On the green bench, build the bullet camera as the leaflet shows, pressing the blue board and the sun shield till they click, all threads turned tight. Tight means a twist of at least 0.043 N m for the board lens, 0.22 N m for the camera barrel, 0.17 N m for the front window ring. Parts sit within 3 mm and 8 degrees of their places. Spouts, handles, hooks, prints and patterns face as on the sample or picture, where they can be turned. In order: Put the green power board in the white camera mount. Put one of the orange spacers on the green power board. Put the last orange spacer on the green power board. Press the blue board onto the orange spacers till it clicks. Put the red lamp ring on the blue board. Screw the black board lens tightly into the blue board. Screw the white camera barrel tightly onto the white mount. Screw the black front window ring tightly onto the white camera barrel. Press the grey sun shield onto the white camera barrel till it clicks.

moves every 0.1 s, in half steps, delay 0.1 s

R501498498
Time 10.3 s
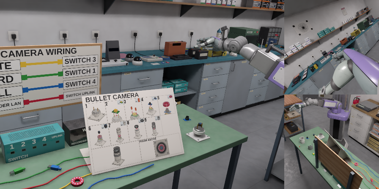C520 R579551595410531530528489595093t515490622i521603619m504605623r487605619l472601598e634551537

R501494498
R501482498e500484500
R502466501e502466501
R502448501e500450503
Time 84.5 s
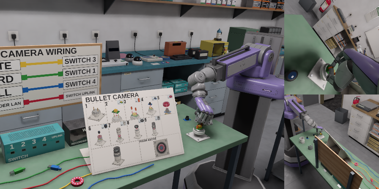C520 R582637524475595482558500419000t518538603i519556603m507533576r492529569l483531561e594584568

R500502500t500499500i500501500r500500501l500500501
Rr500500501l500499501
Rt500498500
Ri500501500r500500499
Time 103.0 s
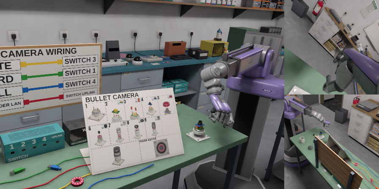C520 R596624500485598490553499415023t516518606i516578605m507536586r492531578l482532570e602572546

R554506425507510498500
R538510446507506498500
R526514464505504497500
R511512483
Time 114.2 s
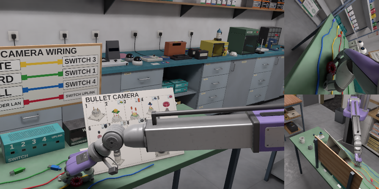C520 R458651428489594532406500467019t517522604i517576605m507536586r492531578l482532570e514598422

Rt500501500i500499500
R503502503t500502499i501497499m500499499r500499498l501500499
Rm500498496r500499496l501499496
hold
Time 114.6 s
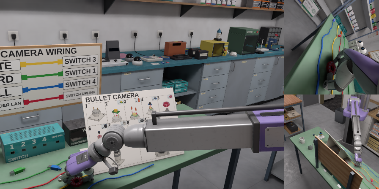C520 R458651428489594531406500467017t517524604i517575605m507536586r492531577l482532569e514598422

Ri500497500m500498496r500499496l501499496
Rm500499496r500499496l501500497
Rm500499496r500499496l501500497
Rr500500496
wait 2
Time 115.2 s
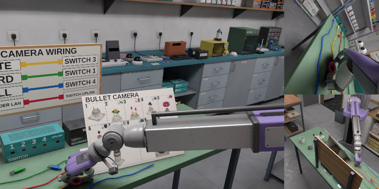C520 R458651428489594531406500467015t517524604i517575605m507533578r492530570l483531563e514598422

R503500503m500500498r500500498
R503498503
R503496503
R503494503
R503490503
R504486501t500502500m500500501
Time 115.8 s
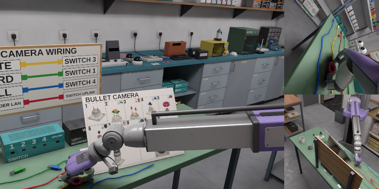C520 R459651428489594532406500467015t517524604i517575605m507533577r492530570l483531562e514597422

R510474501r499500499
R521466503l501500501
R550460509500498500500
R581460516500496500500
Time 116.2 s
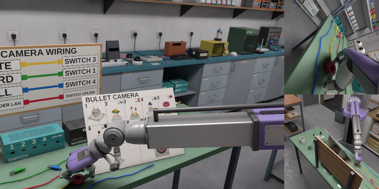C520 R460647428489594532406500467015t517523604i517575605m507533577r492530570l483531562e515594422

R604464526500494500500
R612468532500494500500
R615474538500494500500
R617476542500494500500
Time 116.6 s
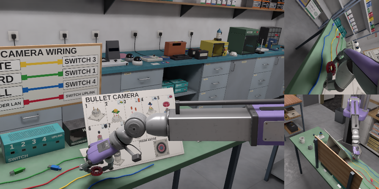C520 R477641432488594531407500464015t517523604i517575605m507533577r492530570l483531562e533588426

R614480545500492500500
R612480551498492499500
R609482557498492499500i501496499r500500499
R608482558500494497500
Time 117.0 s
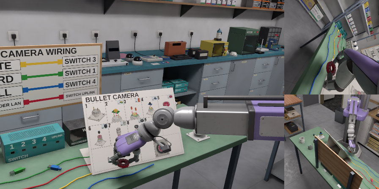C520 R499637440486594531409499459015t517523604i517575605m507533577r492530570l483531562e554584433

R607482563501494498500
R606482567501494498500t500503499i500497499r500500498
R602484571500494500500
R599486574498494499500
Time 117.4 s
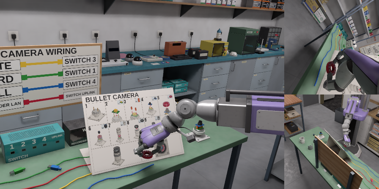C520 R519633452484594530410499455015t517523604i517574605m507533577r492530570l483531562e573581443

R595486576498492499500
R594486581501492498500
R590486585501494498500
R589486589501494498500
